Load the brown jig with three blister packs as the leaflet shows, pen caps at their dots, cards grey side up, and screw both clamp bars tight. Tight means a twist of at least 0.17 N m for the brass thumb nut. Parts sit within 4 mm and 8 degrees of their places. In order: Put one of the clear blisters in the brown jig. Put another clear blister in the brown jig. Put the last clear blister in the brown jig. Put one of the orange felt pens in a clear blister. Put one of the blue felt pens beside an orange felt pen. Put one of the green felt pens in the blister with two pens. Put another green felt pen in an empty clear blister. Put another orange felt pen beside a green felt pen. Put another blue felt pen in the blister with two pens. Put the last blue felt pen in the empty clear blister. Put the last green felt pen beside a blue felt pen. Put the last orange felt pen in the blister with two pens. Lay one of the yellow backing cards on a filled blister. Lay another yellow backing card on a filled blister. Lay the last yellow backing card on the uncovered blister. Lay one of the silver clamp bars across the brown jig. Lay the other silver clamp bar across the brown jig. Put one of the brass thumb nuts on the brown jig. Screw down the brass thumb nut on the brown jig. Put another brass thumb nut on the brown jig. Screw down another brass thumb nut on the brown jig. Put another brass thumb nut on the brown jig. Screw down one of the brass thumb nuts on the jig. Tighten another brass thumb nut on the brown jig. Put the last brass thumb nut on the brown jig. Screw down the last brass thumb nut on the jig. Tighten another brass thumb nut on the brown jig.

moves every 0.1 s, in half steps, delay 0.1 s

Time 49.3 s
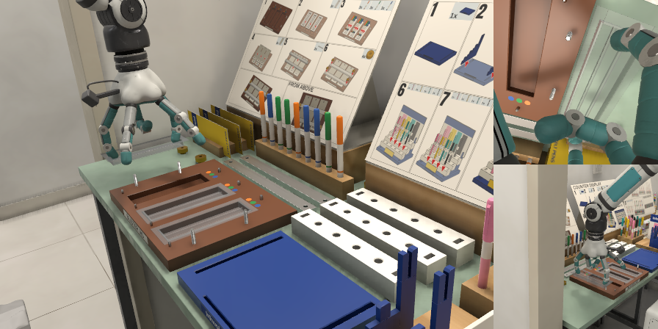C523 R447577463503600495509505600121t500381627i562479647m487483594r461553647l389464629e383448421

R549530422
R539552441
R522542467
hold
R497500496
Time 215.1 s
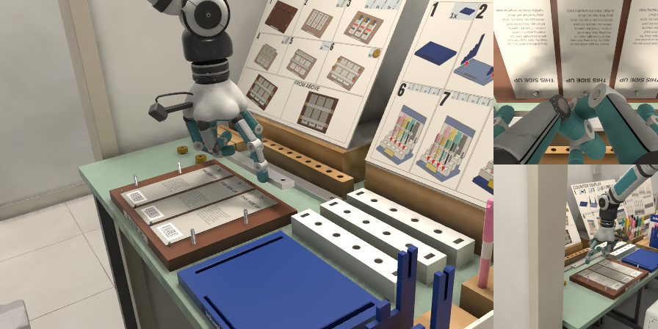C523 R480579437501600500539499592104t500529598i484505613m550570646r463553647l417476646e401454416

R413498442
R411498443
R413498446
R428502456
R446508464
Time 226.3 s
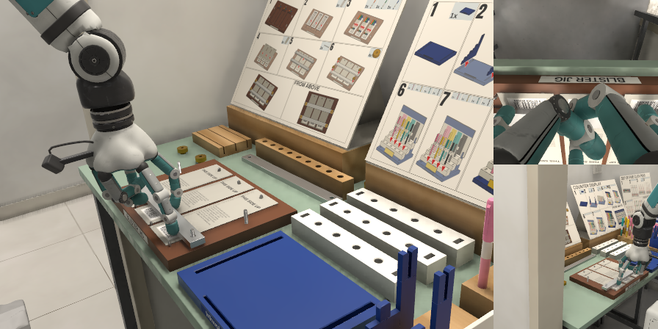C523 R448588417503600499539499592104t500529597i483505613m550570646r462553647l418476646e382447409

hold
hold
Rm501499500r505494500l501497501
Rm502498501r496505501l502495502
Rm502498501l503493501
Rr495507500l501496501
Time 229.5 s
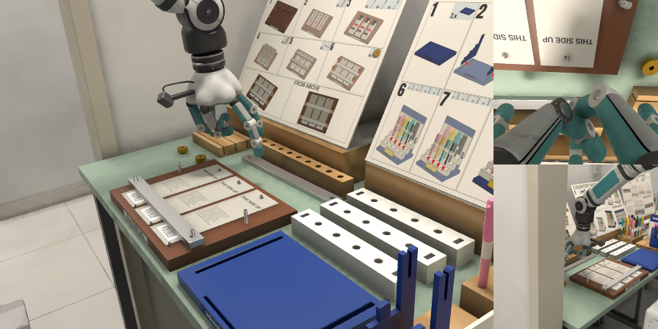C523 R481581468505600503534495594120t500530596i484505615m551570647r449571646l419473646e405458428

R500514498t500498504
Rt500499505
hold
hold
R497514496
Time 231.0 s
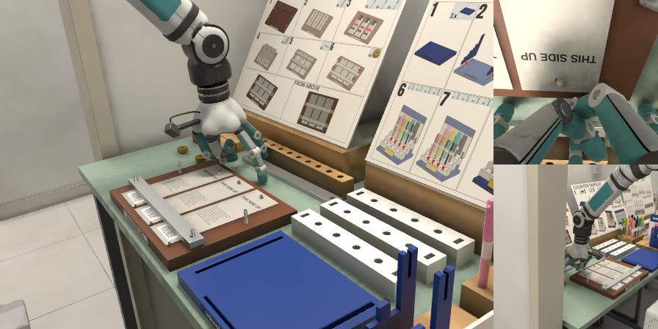C523 R482594469506600504534494594121t500530596i484505615m551570647r447572646l419473646e411463431

R493500493t500498504r504496503
R490500492r505494503
R490500492r505494502
R493498493r500499499
R493498495r497503497
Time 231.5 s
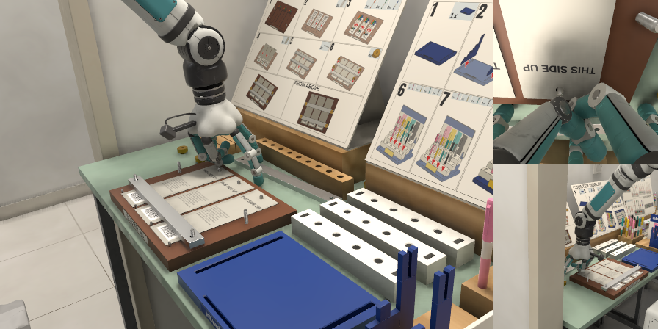C523 R480595468506600504534494594117t500529596i484505614m551570647r451568649l419473646e410463431

Rt500498504r495505496
R498496498t500498503r497503498
R502492500r499501500
R504486501t500499504
R506476501t500499505
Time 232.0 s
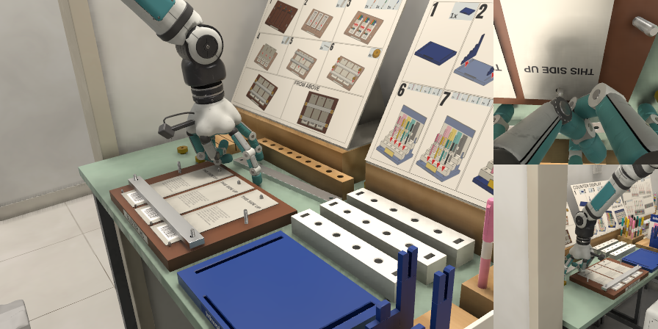C523 R479594468506600504534495594120t500529595i484505614m551570647r447572646l419473646e410462430

R506470501t500499505
R504480501
R500492500
hold
hold
R517500472502498500500t500498503
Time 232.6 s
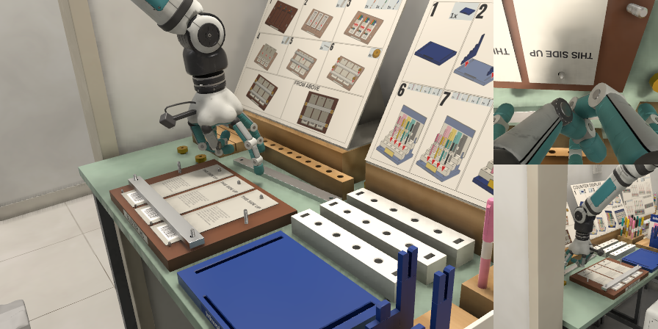C523 R480589468506600504534495594120t500529595i484505615m551570647r448571646l419473646e408461430

R535500444502494498500t500498503
R543498430502494498500t500499504
R542498434502496498500t500499505
R538498439502496498500
R534498446502496498500
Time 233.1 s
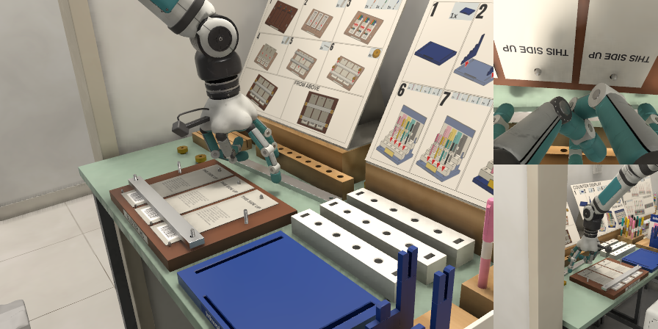C523 R489589456507600505530493595120t500529596i484505614m551570647r448571646l419473646e411461424

R524498460
R515498474500498498500
R506498489t500498503
R501498496t500498503
Rt500498504
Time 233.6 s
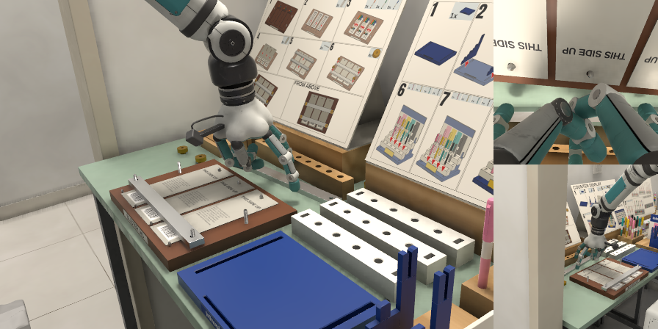C523 R495589447508599506527492596120t500530596i484505614m551570647r448571646l419473646e414462421

Rt500499505
hold
R498502498
R496506499502500500500
R498514500t500498503
R500518500
R500518500t500498504
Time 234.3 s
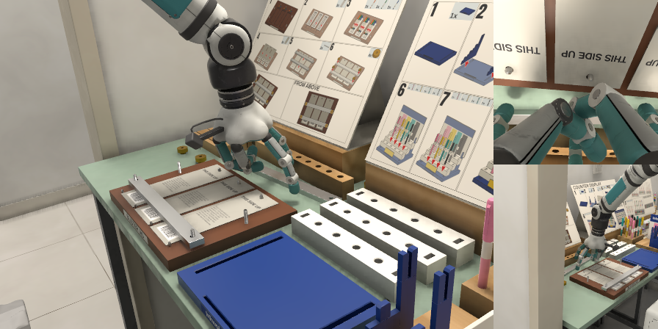C523 R494591447508599507528491596120t500530596i484505615m551570647r448571646l419473646e415463421

R500514500
R500508498t500499505
R500504498
hold
hold
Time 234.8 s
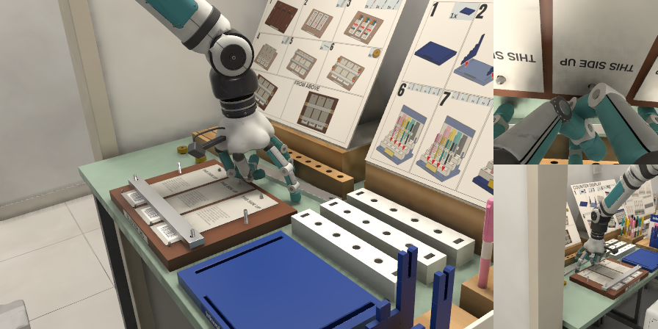C523 R495595447508599507528491596120t500530596i484504614m551570647r448571646l419473646e417464421

Rt500498503
hold
Rr502498500
Rt500499504r510487504
Rt500499505r510486505
Rr510486504
Rr510486503
Rr511486502
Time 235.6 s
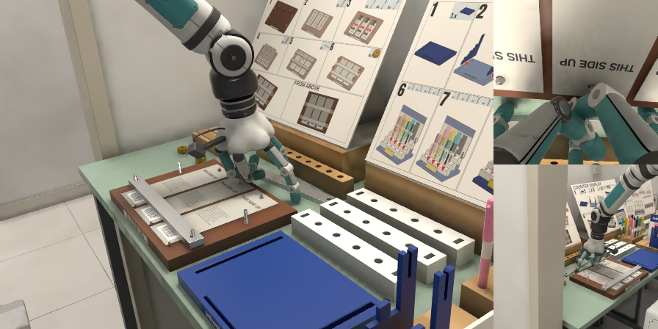C523 R495595447508599507528491596111t500530597i484505614m551570647r456560650l419473646e417465421

Rr511486501
Rr511486500
R498500498500502500500m498501499r511486500
Rm497502499r511487500l498501501
Rm496503498r511487499
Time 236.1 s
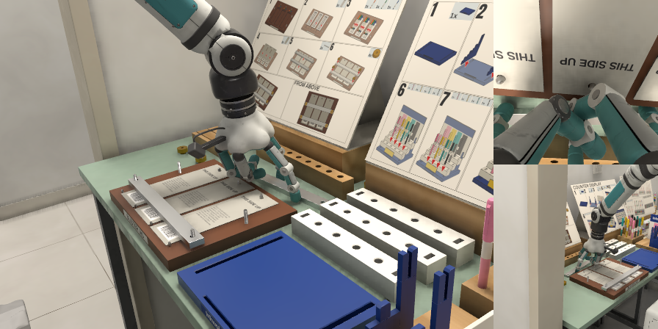C523 R495595447509599507528491596102t500529598i483505612m552568647r464550652l419472646e416464421

Rm495505498r511487499l496504500
Rm494506499l496505499
Rm494508500l495506498
R498494498m491504502l494507497
R500484498
R500450500
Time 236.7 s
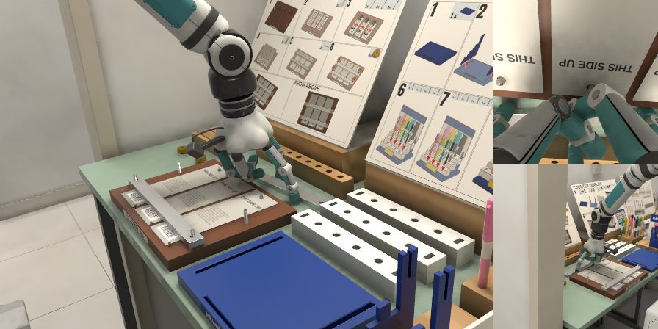C523 R494594447509599507528491596102t500529598i483505613m549569647r463550652l419473647e416464421

R495422497500502500500
R470426486500504500500
R445450472500506500500
R427474462500508500500
R420490457500508500500
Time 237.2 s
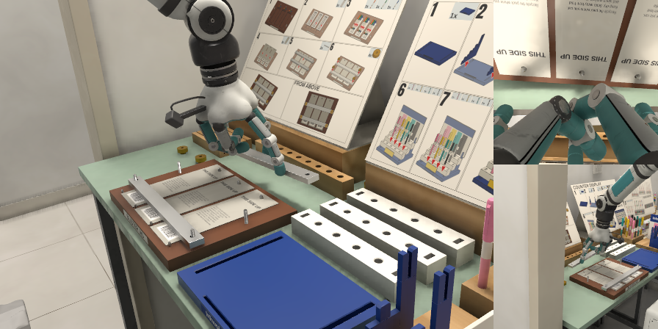C523 R487580443509599506531491595101t500530597i484505613m548568648r463551652l417474646e405456418

R418498458500508500500
R421500461500506500500
R436506468500506500500
R454510477
R477514486
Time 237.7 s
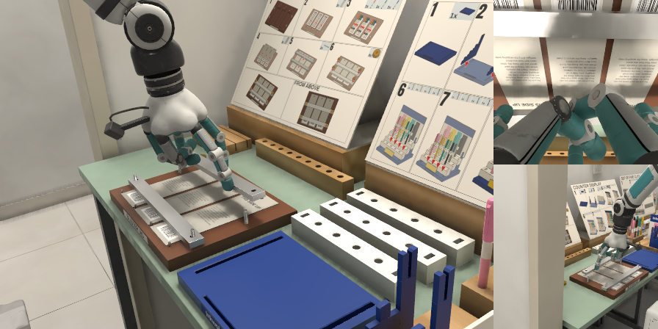C523 R468580434510599506537491592101t500529597i484505613m548568648r463551652l417474646e390449413

R491514494500502500500
R498508498
hold
hold
hold
R498498500500500502500
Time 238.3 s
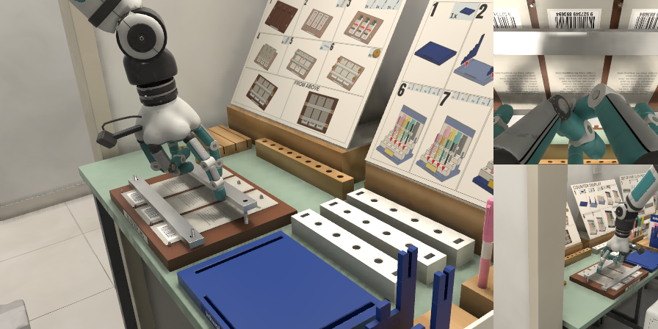C523 R465583433509599506538491592101t500529597i483505613m548568648r463551652l417474646e389449412

R498498500503500505500
hold
R500498498
R498500498
R498504498
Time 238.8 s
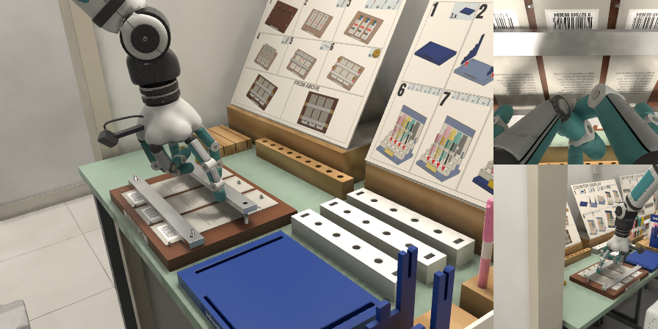C523 R465583433507600507539491592101t500529598i483505613m548568648r463551652l417474646e390449412

R498506498
R500504498
R500502498
hold
hold
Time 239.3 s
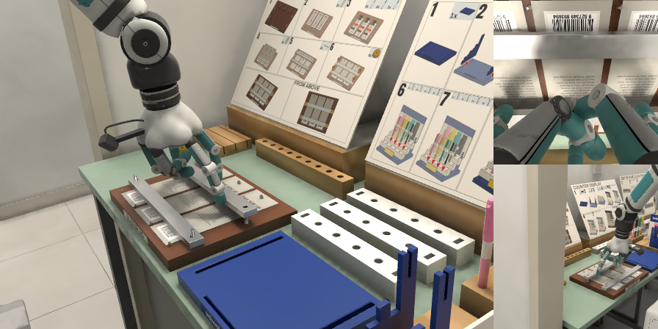C523 R465585433507600507539491592101t500530597i484505613m548568648r463551652l417474646e391450413

hold
R498508500
R498516500
R498516498
R500510498
R500504498
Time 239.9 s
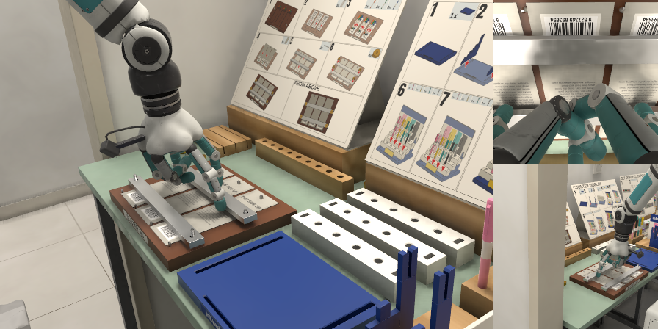C523 R465588433507600507539491592101t500529597i484505613m548568648r463551652l417474646e394450413

R500502498
hold
hold
hold
hold
hold
